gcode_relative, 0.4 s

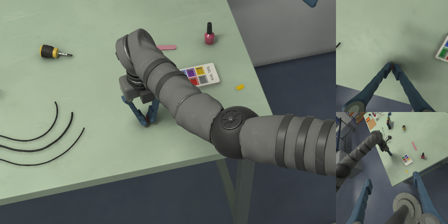R 420 -93 357, 47 49 -73, 41 -86 -32, 124. L 696 171 19, 0 0 -100, -61 -80 0, 6. Camera 163 835 1177, 34 -49 -80, -86 -51 -6

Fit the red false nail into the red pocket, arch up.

T2 G91 G1 X0.0 Y0.0 Z0.0 A0.0 B0.0 C0.0 S0.0
